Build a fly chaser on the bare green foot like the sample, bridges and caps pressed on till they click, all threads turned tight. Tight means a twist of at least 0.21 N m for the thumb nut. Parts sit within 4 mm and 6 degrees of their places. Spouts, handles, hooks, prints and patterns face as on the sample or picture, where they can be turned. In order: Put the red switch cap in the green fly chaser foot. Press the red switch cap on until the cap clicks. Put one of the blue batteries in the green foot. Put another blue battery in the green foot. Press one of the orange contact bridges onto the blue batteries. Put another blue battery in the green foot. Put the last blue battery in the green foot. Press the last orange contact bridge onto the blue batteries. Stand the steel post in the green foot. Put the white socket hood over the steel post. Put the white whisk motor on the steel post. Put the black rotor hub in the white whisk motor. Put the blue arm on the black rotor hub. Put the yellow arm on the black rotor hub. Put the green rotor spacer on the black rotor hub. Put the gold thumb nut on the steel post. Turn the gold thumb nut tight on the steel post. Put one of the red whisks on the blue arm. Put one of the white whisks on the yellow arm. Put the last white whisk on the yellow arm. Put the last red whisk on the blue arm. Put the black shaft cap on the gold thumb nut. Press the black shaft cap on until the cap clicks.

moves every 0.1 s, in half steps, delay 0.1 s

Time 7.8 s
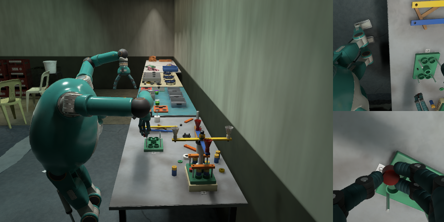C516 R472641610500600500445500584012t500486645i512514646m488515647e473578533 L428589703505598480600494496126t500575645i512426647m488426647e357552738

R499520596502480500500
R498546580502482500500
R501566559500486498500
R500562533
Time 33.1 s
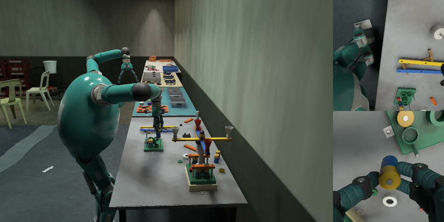C516 R491637611507599488529510595016t500483644i512517646m488515646e476563546 L426588762508598481599494514126t500575645i512426647m488426647e350552784

R489558530
R496540511500498500500
R500520502
R500508500
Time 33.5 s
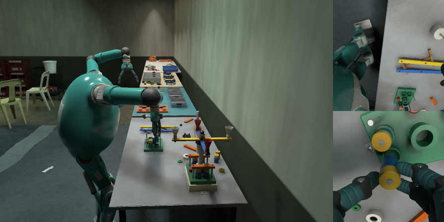C516 R488648619507599488526509596016t500483644i512517646m488515646e484571553 L426589762508598481599494514126t500575645i512426647m488426647e350552784

hold
hold
R500504498506500501500
R499508496511500504500
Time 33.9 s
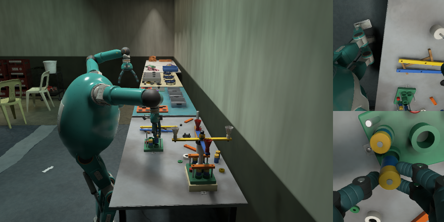C516 R488649619507599489525509596016t500483644i512517646m488515646e485572554 L426589762508598481599494514126t500575645i512426647m488426647e350552784

R499508496511500502500
R502508498506500501500
R500516500
R500522500
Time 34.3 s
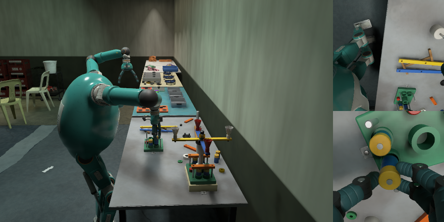C516 R488651619505600495525503597016t500483644i512517646m488515646e482572550 L426588762508598481599494514126t500575645i512426647m488426647e350552784

R500524500
R500524500
R500516502
hold
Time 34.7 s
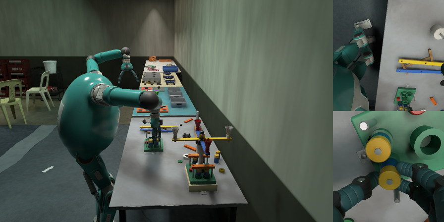C516 R488657619505600495525503597016t500483644i512517646m488514646e483575551 L426589762508598481599494514126t500575645i512426647m488426647e350552784

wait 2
Rt500512495i500489496m500490496
Rt500501500i500499500m500499500
Rt500499500i500501500m500501500
R500498500t500498500i500503500m500503500
R500484498t500497500i500504500m500504500
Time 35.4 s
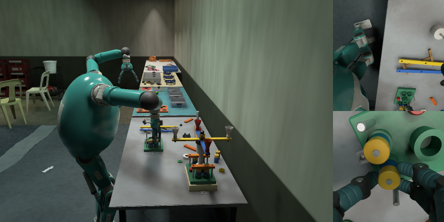C516 R488657619505600495525503597019t500481645i512518646m488516647e483575551 L426589762508598481599494514126t500575645i512426647m488426647e350552784

R506468499t500492500i500509500m500511500
R531456502502508502500t500491500e494470499
R560456507502516502500t500494500
R585476509500524502500t500497501
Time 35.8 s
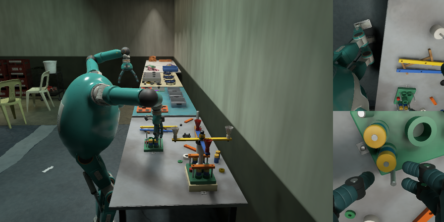C516 R493649619505600496529502596036t500473645i512526647m488525647e482571550 L425588762508598481599494514126t500575645i512426647m488426647e350552784

R601502510501528504500
R606516511503532504500
R606522511504532501500
R603524509504532501500
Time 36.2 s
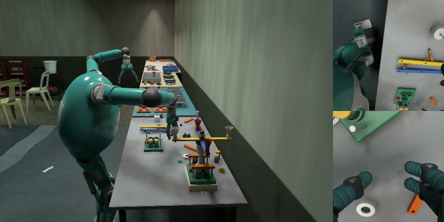C516 R515650621501600497550502587039t500471646i512527647m488527647e486573555 L426589762508598481599494514126t500575645i512426647m488426647e350552784

R603528509504532501500e529524546
R599534510504532499500
R593536509502528500500
R564536506502518500500
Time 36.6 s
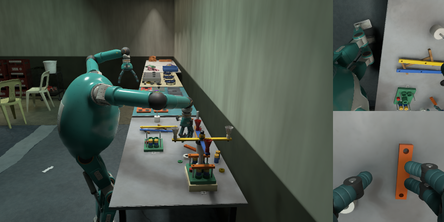C516 R537657623499600499569501573039t500471646i512527647m488527647e492579565 L426589762508598481599494514126t500575645i512426647m488426647e350552784

R535530504
R514518499500502498500
hold
hold
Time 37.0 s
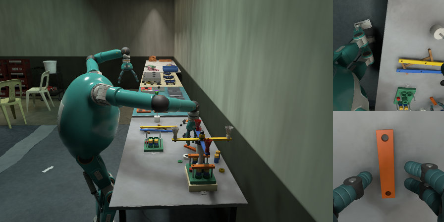C516 R544662623499600500573501569039t500471646i512527647m488527647e495584571 L426588762508598481599494514126t500575645i512426647m488426647e350552784

hold
R500508498t500502500i500499500m500499500
R500518498t500508498i500494499m500494499
R500526498t500504500i500497500m500497500
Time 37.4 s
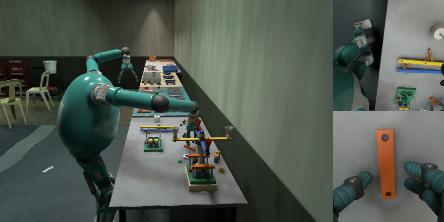C516 R544663623499600500573501569038t500472646i512527647m488527647e495584571 L426589762508598481599494514126t500575645i512426647m488426647e350552784

R500530498t500507498i500495499m500495499
R500526498t500515495i500488497m500488497
R500518498t500503500i500498500m500497500
Rt500496502i500502501m500502501
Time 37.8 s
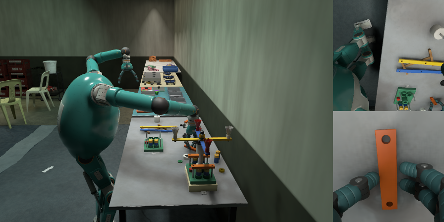C516 R544669623499600500573501569019t500483643i512519645m488519645e495587572 L426589762508598481599494514126t500575645i512426647m488426647e350552784

Rt500492503m500505502
R500504500t500494502i500503501
hold
Rt500503500i500497500m500497500
Rt500505500i500495500m500496500
Rm500495500
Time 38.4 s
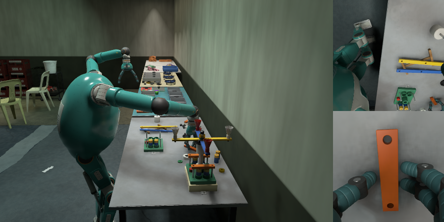C516 R543669623499600500573501569028t500477646i512522646m488522646e495587572 L426589762508598481599494514126t500575645i512426647m488426647e350552784

Rt500505500i500495500m500496500
Rt500505500i500495500m500496500
Rt500501500i500499500m500499500
Rt500514494i500490496m500490496
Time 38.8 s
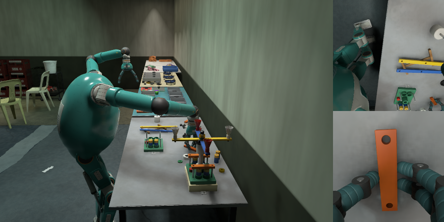C516 R543669622499600500573501569020t500481646i512517647m488518647e495587572 L425589762508598481599494514126t500575645i512426647m488426647e350552784

Rt500527486i500480491m500480491
Rt500536478i500473486m500472486
Rt500534479m500473487
Ri500473487
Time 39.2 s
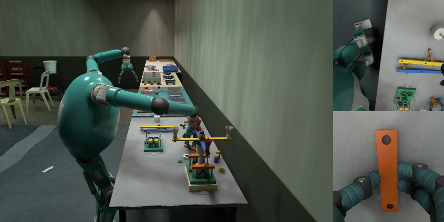C516 R543670623499600500573501569016t500484644i512516646m488516646e495588572 L426589762508598481599494514126t500575645i512426647m488426647e350552784

Rt500533480
hold
R500498500
R500486500
R498470500500498500500
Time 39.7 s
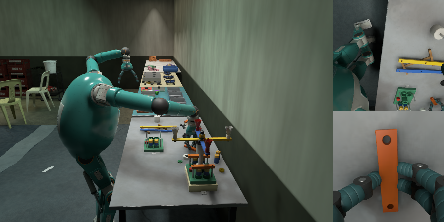C516 R543669622499600500573501569015t500484644i512516646m488516646e495587572 L426589762508598481599494514126t500575645i512426647m488426647e350552784

R490444500500488498500
R477426498500478500500e491454475
R460424495500470500500
R444434494500466500500
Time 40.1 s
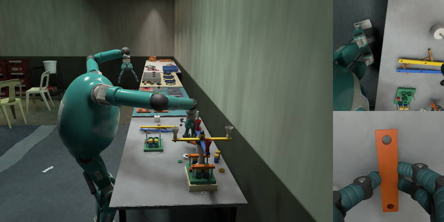C516 R540656622500600500565500576015t500484644i512516646m488516646e494581568 L426588762508598481599494514126t500575645i512426647m488426647e350552784

R430448495500466500500
R422460494500466502500
R415472493500466502500
R413480492500466502500
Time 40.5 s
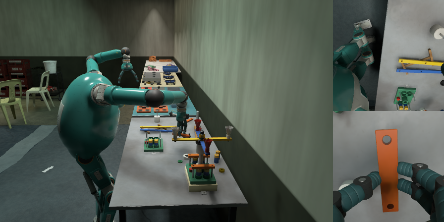C516 R522645621500600500539500592015t500484644i512516646m488516646e487572557 L426589762508598481599494514126t500575645i512426647m488426647e350552784

R413488494500466500500
R411494494500468500500
R411496492498468502500e477478474
R411498492498466502500
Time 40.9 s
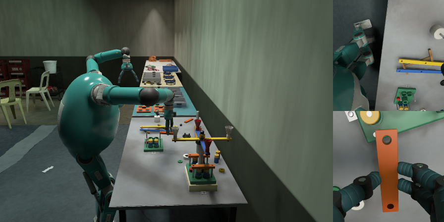C516 R505643620501600500518500598015t500484644i512516646m488516646e482570551 L426589762508598481599494514126t500575645i512426647m488426647e350552784

R411504494500468502500
R417510493500474502500t500532481m500472486
R442514494500484502500
R467518498
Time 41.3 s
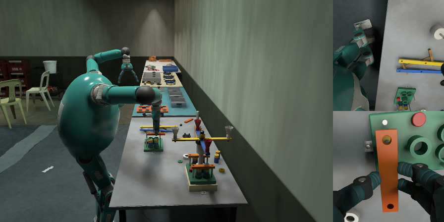C516 R486644619500600500496500600015t500484644i512516646m488516646e478567547 L426589762508598481599494514126t500575645i512426647m488426647e350552784

R488512500
R498504500500500500500
hold
hold
R500508498504500501500
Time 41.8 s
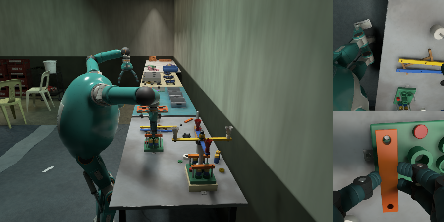C516 R484646619500600500495500600015t500484644i512516646m488516646e478568547 L426589762508598481599494514126t500575645i512426647m488426647e350552784

R502516498508498501500
R502520500
R500520500
R500514500
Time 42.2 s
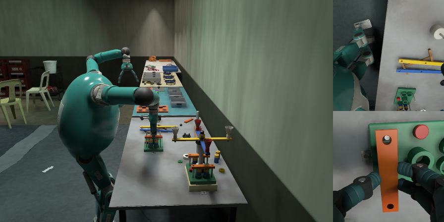C516 R484649619499600504494496600015t500484644i512516646m488516646e477568545 L426588762508598481599494514126t500575645i512426647m488426647e350552784

hold
hold
hold
R500502500
R500508500
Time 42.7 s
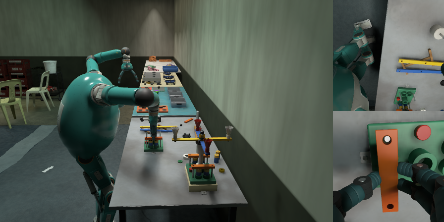C516 R484651618500600504494496600015t500484644i512516646m488516646e477569545 L426588762508598481599494514126t500575645i512426647m488426647e350552784

R500514500500500498500
R500518500
R500526500
R500530500t500533480m500473487
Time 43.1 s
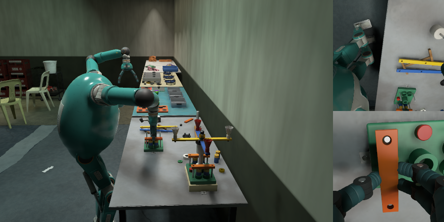C516 R484652619501600504494496600015t500484644i512516646m488516646e477570546 L425588762508598481599494514126t500575645i512426647m488426647e350552783

hold
hold
hold
hold
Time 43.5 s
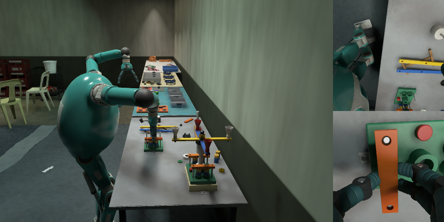C516 R484652619501600504494496600015t500484643i512516645m488516645e478570546 L425589762508598481599494514126t500575645i512426647m488426647e350552784

R502516500
R502504500
R502500500
R500496500
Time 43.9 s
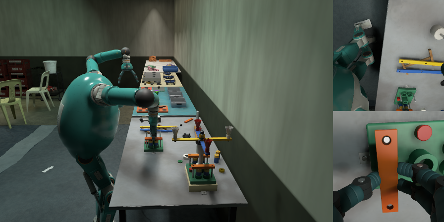C516 R484652619500600504494496600015t500484643i512516645m488516645e478570546 L426589762508598481599495514126t500575645i512426647m488426647e350552784

hold
hold
hold
hold
Rt500526487i500479491m500479491
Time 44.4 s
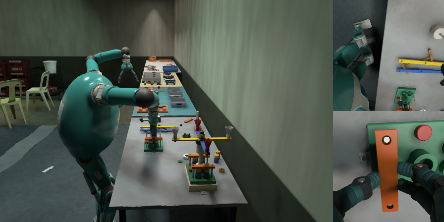C516 R484652619500600504494496600016t500483644i512516646m488516646e478570546 L426588762508598481599494514126t500575645i512426647m488426647e350552783

Rt500509497i500493498m500493498
Rt500499500i500501500m500501500
R500496500t500498500i500502500m500502500
R500484498t500497500i500503500m500503500
R506468497t500497500i500504500m500504500
R525454491498498500500t500490500i500511500m500511500
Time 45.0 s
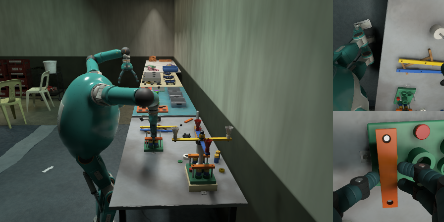C516 R484649619501600504494496600022t500480644i512519646m488519646e477569545 L426588762508598481599494514126t500575645i512426647m488426647e350552783

R550450485498494500500t500490501
R575466478496486499500i500508500m500508500
R593488475491480496500t500496501
R598502472491478496500
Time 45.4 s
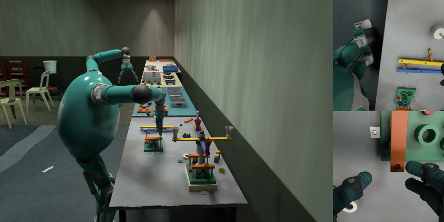C516 R497640615501600501487499599042t500470645i512529646m488529646e475565544 L425588762508598481599494514126t500575645i512426647m488426647e350552783

R598506472491478496500t500498500e517508515
R598510472491478494500e520506519
R599510474490478492500t500499500m500501500
R596512472492476491500
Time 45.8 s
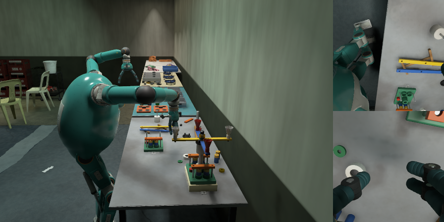C516 R519642608505600495471506595044t500468645i512530646m488530646e478567547 L426589762508598481599494514126t500575645i512426647m488426647e350552784

R596512472492476491500
R596512472492478491500
R598512472492478491500
R598512472492478491500
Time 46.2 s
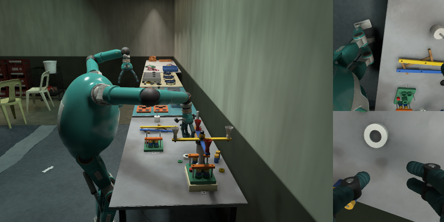C516 R540644601511599491455513588045t500468645i512530646m488530646e483570552 L426588762508598481599494514126t500575645i512426647m488426647e350552784

R598512472494476491500
R597514474494476491500
R596516472494478489500
R595522474494480491500e525524548
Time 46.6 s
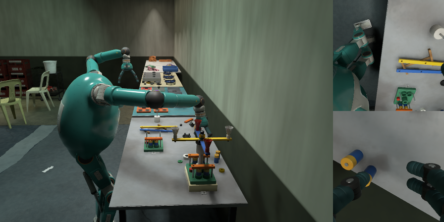C516 R562647595519598489442520579045t500468645i512530646m488530646e489575559 L426588762508598481599494514126t500575645i512426647m488426647e350552784

R587526476497484492500e526526554
R562526484499490494500
R533526492
R514516497
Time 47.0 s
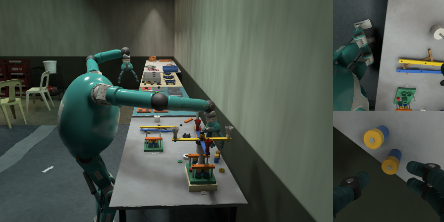C516 R577653590524597489435524572045t500468645i512530646m488530646e494581570 L426589762508598481599494514126t500575645i512426647m488426647e350552784

R504506499
hold
hold
R498510500t500504500i500497500m500497500
R498518500t500505500i500496500m500496500
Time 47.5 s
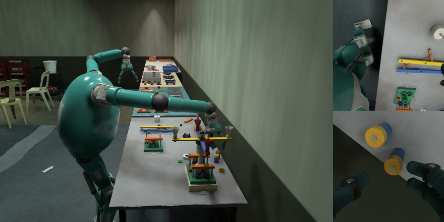C516 R578654589524596489435525572045t500468645i512530646m488530646e495583572 L426588762508598481599494514126t500575645i512426647m488426647e350552784

R498528500
R500532500500500498500t500505500i500496500m500496500
R502528500t500505500i500496500m500496500
R504518499t500505500m500496500
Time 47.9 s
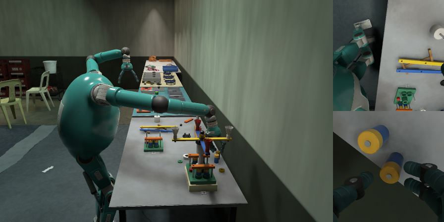C516 R578660589525596488435525572036t500473645i512526646m488527646e495586572 L426589762508598481599494514126t500575645i512426647m488426647e350552784

Rt500505500i500496500m500496500
R500502500t500505500i500496500m500496500
Rt500504500m500496500
Rt500505500i500496500m500496500
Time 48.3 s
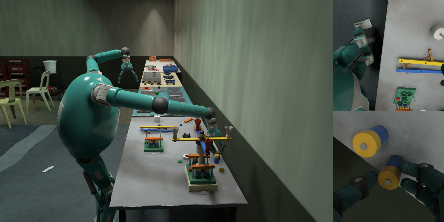C516 R579662589525596488435526572025t500479645i512522646m488522646e495587573 L426588762508598481599494514126t500575645i512426647m488426647e350552784

Rt500499500m500496500
Rt500499500i500501500m500496500
Rt500506498i500497499m500497499
Rt500518493i500490497m500491497
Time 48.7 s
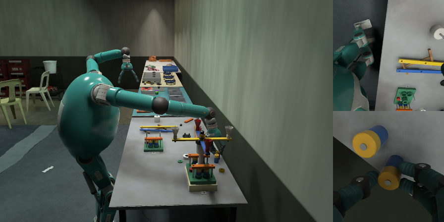C516 R578662589525596488435526572022t500480646i512520646m488519646e495587573 L426589762508598481599494514126t500575645i512426647m488426647e350552784

R500498500t500519492i500488496m500491496
R500484500i500488496m500489496
R498466500t500516493i500486495m500486495
R489438506t500515494
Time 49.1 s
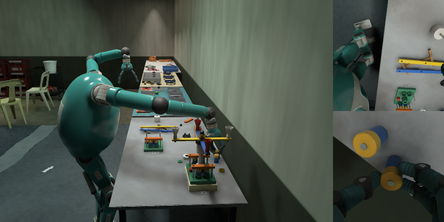C516 R578661589525596488435526572017t500485644i512519646m488519646e495586573 L426589762508598481599494514126t500575645i512426647m488426647e350552784

R472422513t500516493i500485494m500485494
R446426524t500518492i500483494m500483494
R423444533t500521490i500481493m500481492e474450450
R411458537t500522489i500481492m500480492
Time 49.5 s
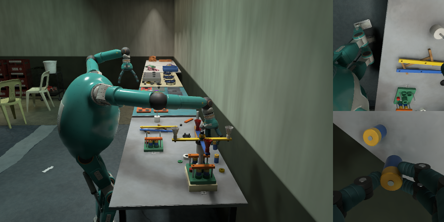C516 R572646592526596488435526572017t500485644i512519646m488519646e492578565 L426588762508598481599494514126t500575645i512426647m488426647e350552784

R407464536498500502500
R404468532
R402470532
R402472532
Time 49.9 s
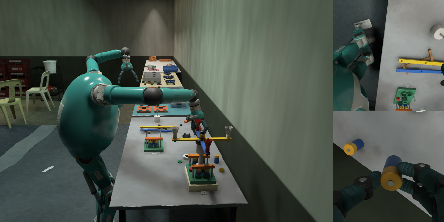C516 R552637600526596488435526572016t500485644i512519646m488518646e485569555 L426589762508598481599494514126t500575645i512426647m488426647e350552784

R402472532
R402472532
R403472536
R405472538
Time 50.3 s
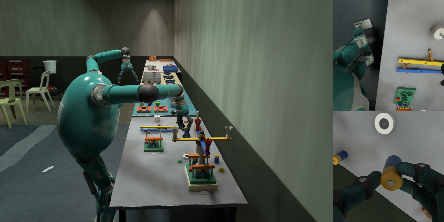C516 R531631608525596488435526572016t500485644i512519646m488518646e480565550 L426589762508598481599494514126t500575645i512426647m488426647e350552784

R408472541e501480506
R409470547500500500500
R412472551
R418478560
